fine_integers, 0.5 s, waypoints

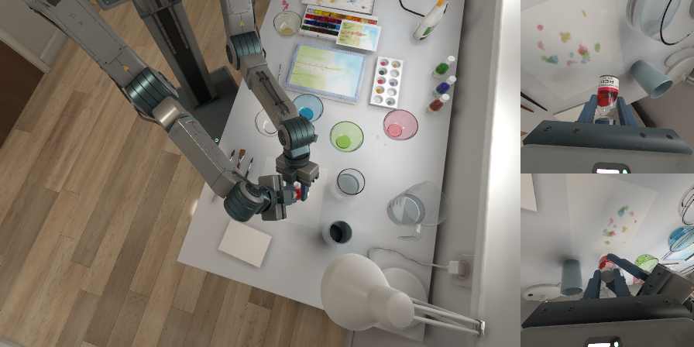R 761 84 157, 5 58 -81, -90 37 21, 22. L 760 108 127, 50 -18 -85, 81 45 38, 36. Camera 868 -22 887, -27 8 -96, 45 89 -6
76091,8378,15695,-14198,22741,6937,2247,75976,10754,12659,14000,21752,1626,3639

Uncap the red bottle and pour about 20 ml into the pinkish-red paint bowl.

76084,8296,15676,-23431,9515,2428,1610,75943,10757,12734,14012,21730,1597,3054
